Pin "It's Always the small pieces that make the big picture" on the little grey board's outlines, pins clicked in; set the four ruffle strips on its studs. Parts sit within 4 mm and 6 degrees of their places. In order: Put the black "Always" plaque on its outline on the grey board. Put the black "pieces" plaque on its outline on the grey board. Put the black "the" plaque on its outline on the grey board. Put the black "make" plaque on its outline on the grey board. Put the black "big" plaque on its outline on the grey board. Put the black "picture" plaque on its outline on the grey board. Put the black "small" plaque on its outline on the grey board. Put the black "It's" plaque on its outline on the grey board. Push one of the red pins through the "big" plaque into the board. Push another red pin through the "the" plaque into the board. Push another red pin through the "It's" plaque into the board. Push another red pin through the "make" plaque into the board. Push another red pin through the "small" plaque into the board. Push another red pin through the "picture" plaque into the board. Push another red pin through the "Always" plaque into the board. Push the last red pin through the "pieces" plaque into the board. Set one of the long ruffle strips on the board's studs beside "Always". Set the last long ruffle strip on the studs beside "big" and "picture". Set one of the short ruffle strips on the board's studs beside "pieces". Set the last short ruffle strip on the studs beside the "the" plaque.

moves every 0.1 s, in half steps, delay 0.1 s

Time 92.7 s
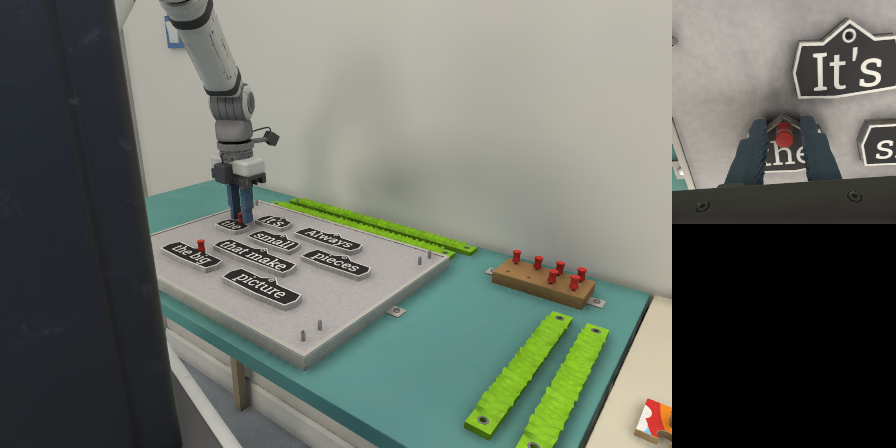C522 R451590482500600500577500436026e441469413

R501472498
R514462492
R540464482
R569476468
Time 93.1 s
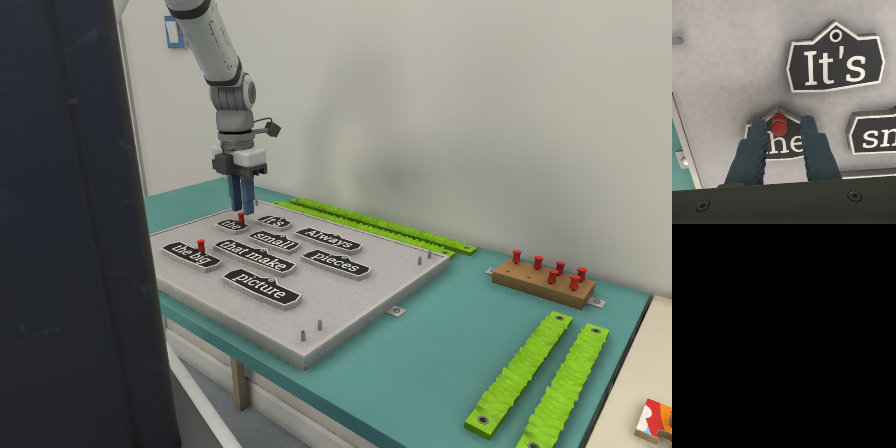C522 R453585481500600500577500436026e441467411

R587488457
R596498453
R598500452
R598500452
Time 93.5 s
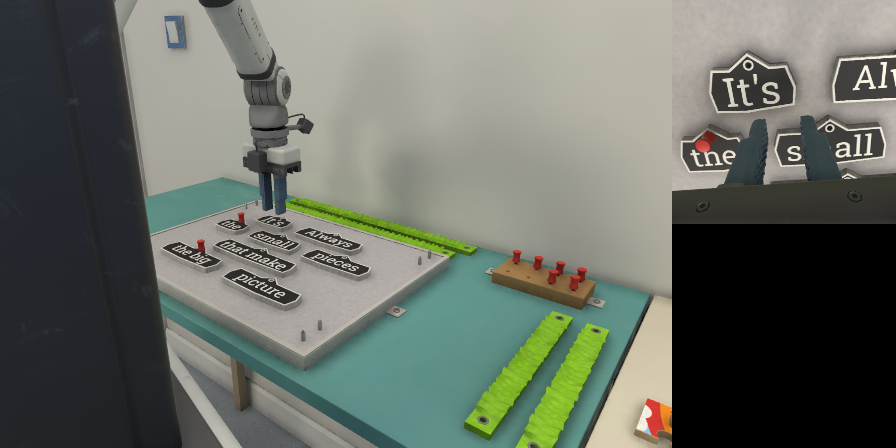C522 R471582472500600500577500436026e450463405

R598500452
R598500452
R598500452
R598500452
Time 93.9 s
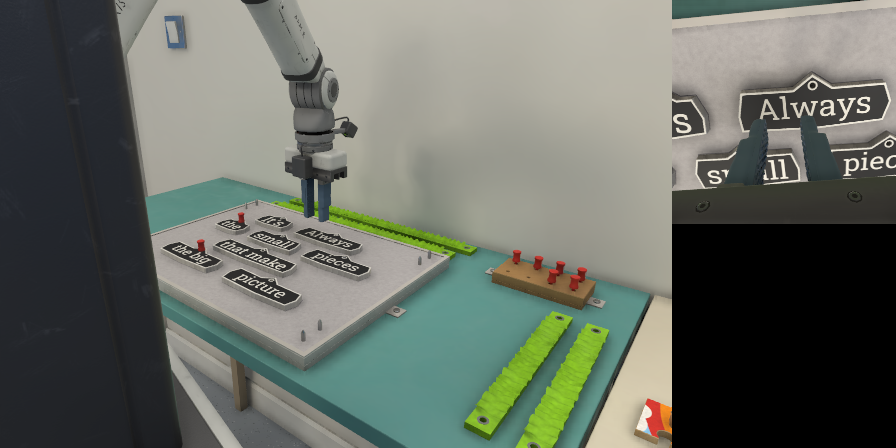C522 R492582462500600500577500436026e460462400

R598500452
R598500452
R598500452
R598500452
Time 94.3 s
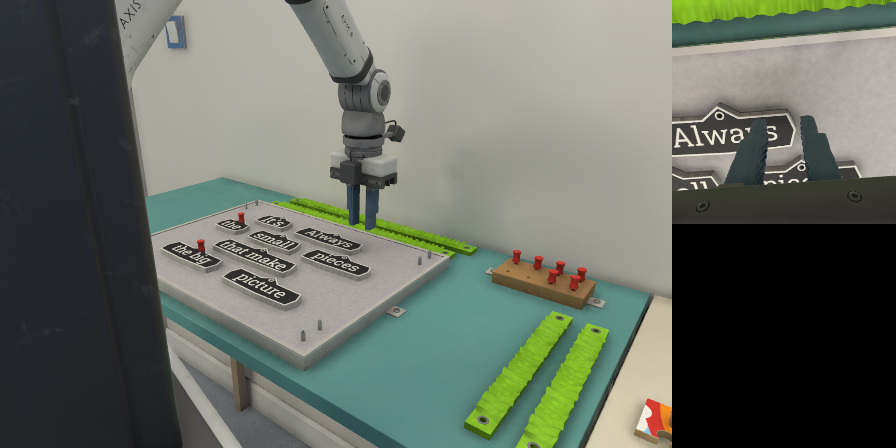C522 R513582452500600500577500436026e471463395

R598498452
R598498452
R597500454
R597500454
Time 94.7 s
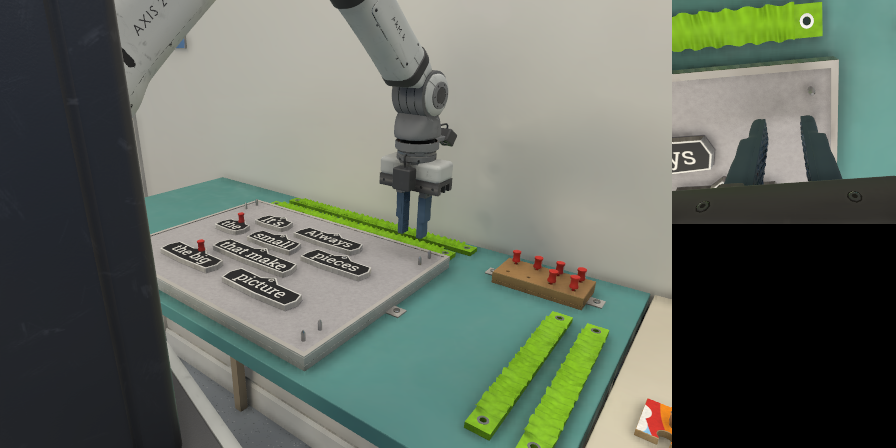C522 R534582442500600500577500436026e481466390

R598500452
R598500452
R597500451
R597500451
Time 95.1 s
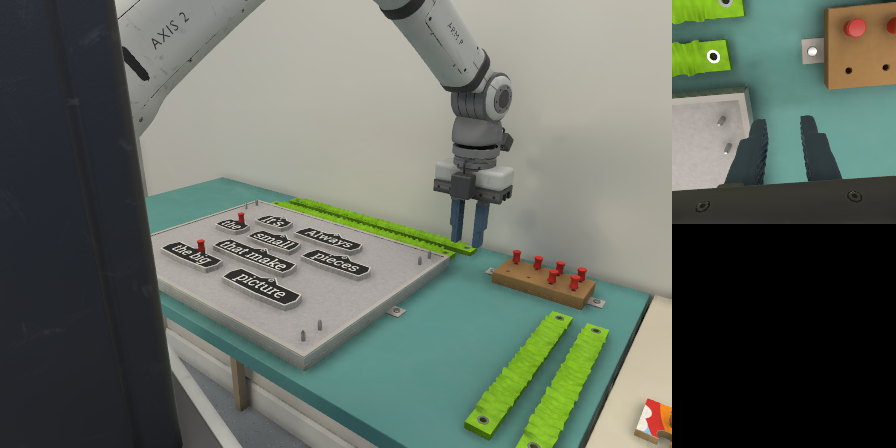C522 R555582432499600500577501436026e492471386

R598500452
R592502456
R582502461
R562506471
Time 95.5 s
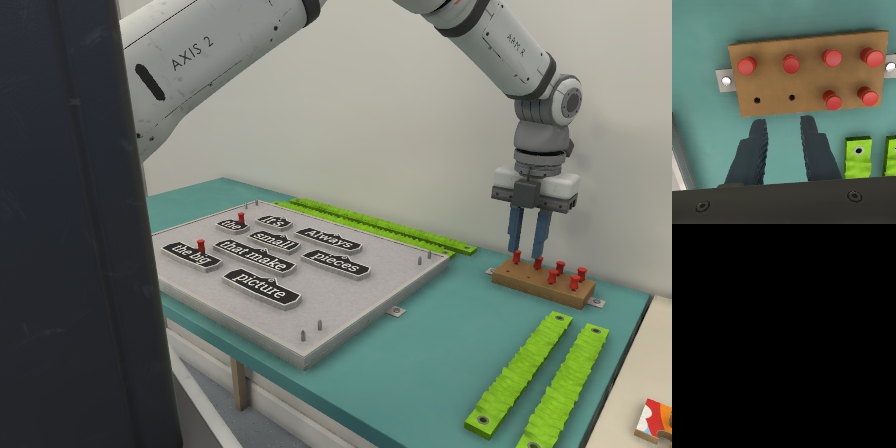C522 R575583423499600500577501436026e503480381

R540510482
R519510490
hold
hold
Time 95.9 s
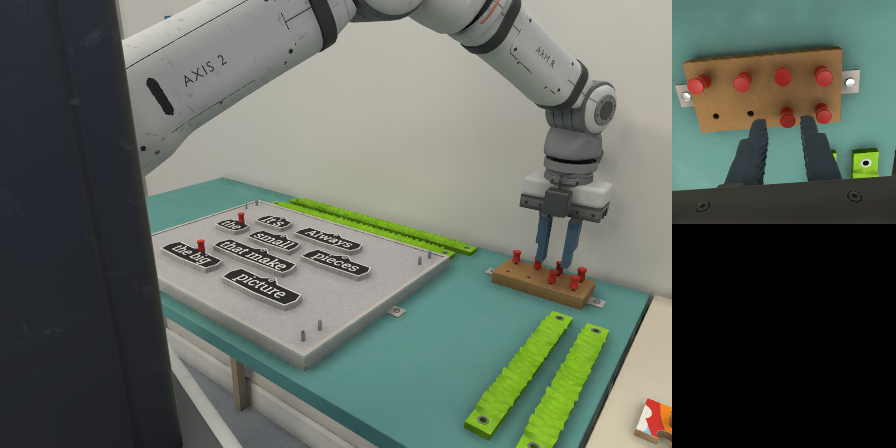C522 R582584419500600500577500436026e508486379

hold
R500500500
R500502500
R501514498
R502526497
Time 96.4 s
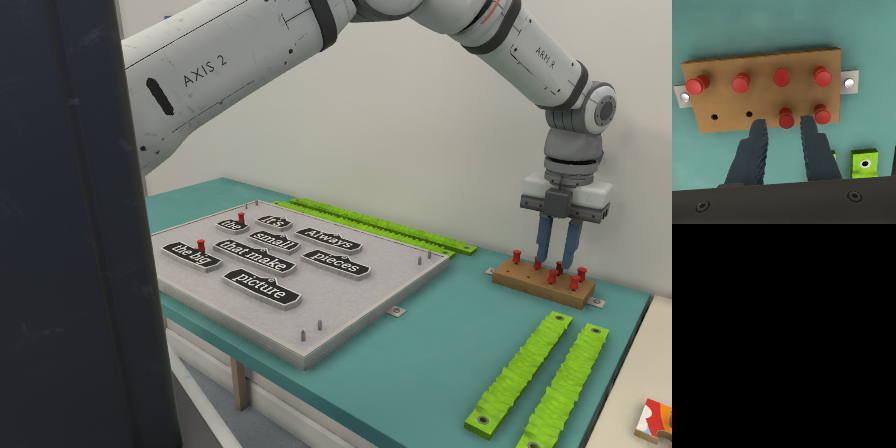C522 R582585419500600500577500436026e508486379

R502530497
R501524498
R500518500
R500512500
